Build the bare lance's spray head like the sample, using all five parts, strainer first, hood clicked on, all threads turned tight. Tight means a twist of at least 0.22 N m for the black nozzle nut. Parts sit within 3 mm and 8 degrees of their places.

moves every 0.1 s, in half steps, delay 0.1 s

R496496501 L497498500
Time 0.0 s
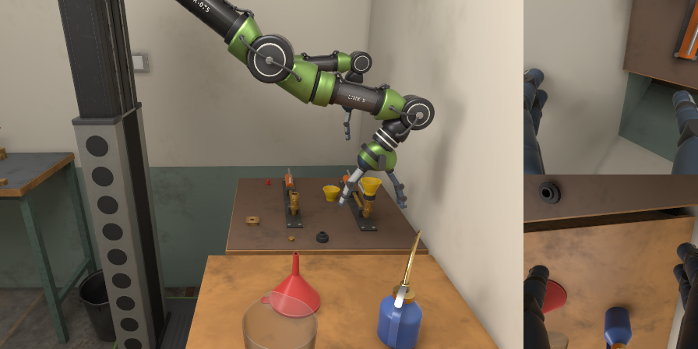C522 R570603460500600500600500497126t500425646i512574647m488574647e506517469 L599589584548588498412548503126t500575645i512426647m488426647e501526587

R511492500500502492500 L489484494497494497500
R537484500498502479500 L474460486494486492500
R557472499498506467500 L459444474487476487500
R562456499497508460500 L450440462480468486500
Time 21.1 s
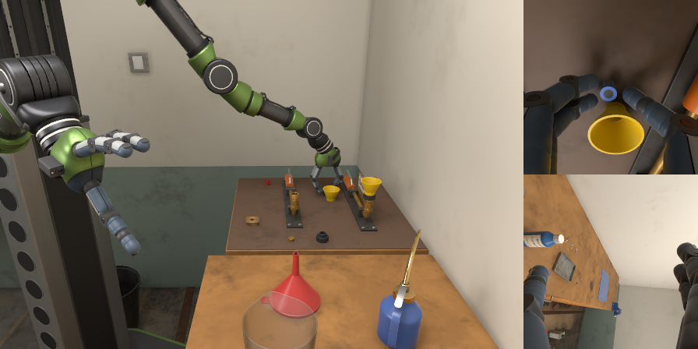C522 R458548355575524438519403485126t500425646i512574647m488574647e362549436 L560637556500600500600500506024t500521645i512480646m488480646e472535535

Lt500495500i500504500m500504500
hold
Lt500495500i500504500m500504500
Lt500495500i500504500m500504500
Lt500495500i500504500m500504500
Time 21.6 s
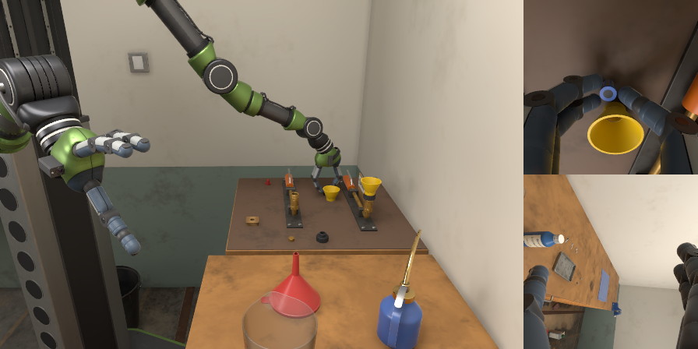C522 R458548355575524438519403485126t500425646i512574647m488574647e362549436 L560637556500600500600500506013t500515645i512485646m488485646e472535535

Lt500495500i500504500m500504500
Lt500498500i500504500m500504500
Li500501500m500501500
Lt500495498i500503499m500503499
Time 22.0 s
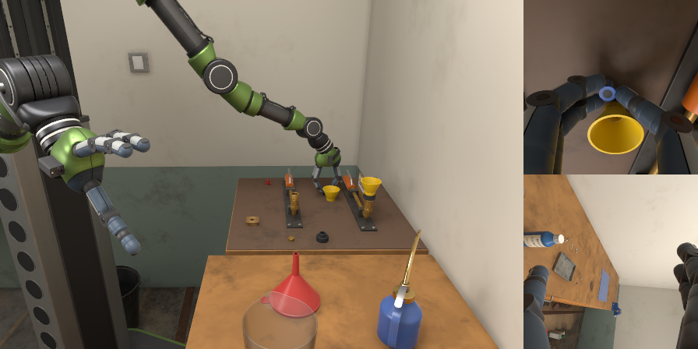C522 R458548355575524438519403485126t500425646i512574647m488574647e362549436 L560637556500600500600500506010t500513646i512486647m488486647e472535535

Lt500492496i500505498m500505498
L500496497t500491496
L500488500i500507498m500507498
L500476503i500507497
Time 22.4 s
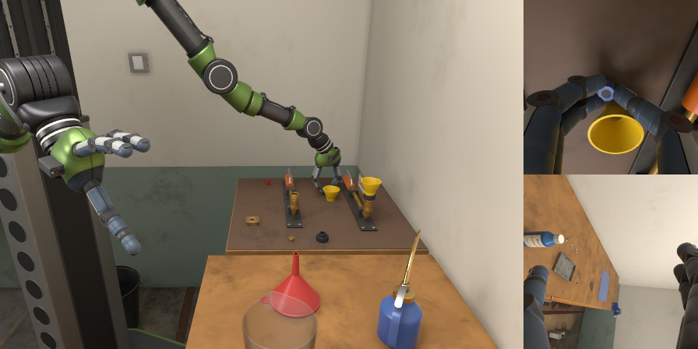C522 R458548355575524438519403485126t500425646i512574647m488574647e362549436 L560636556500600500600500506007t500511645i512487647m488487646e471536535

L499464504
L496450499500502500500
L491438486500506500500
L478436462500514500500
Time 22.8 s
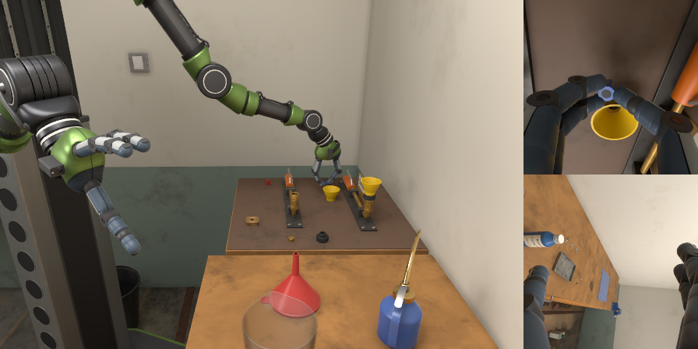C522 R458548355575524438519403485126t500425646i512574647m488574647e362549436 L559627556500600500600500504007t500511645i512487646m488487647e465540534

L464436434501522501500
L449442412501530501500
L441448398501534501500
L438454389499536501500
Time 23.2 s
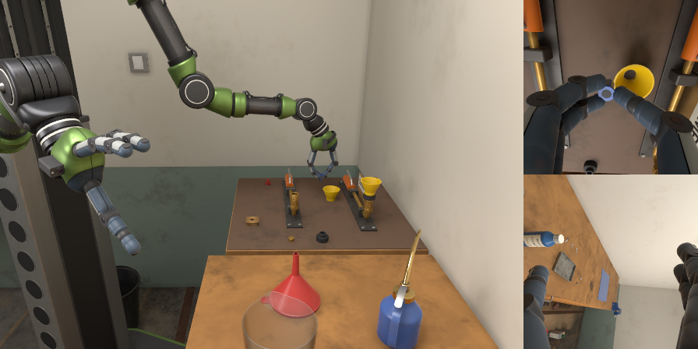C522 R458548354575524438519403485126t500425646i512574647m488574647e362549436 L550617543501600501599500487007t500511645i512487646m488487647e451546528

L435458386499538501500
L435460386499538501500
L433464385499538501500
L436468385499536501500
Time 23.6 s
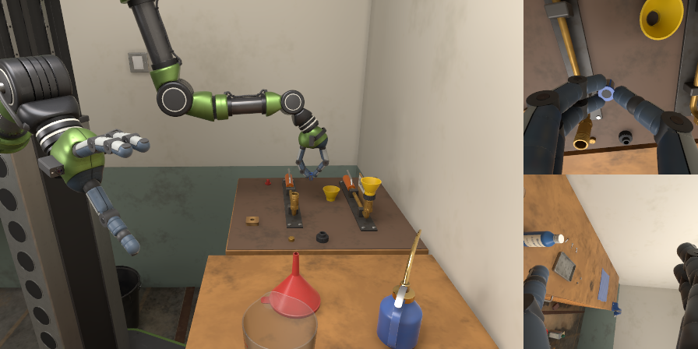C522 R458548355575524438519403485126t500425646i512574647m488574647e362549436 L540610527501600501595499469007t500511645i512487646m488487647e438550524

L436476385499536501500
L444488397500532503500
L452506417500528503500
L468514441499520501500
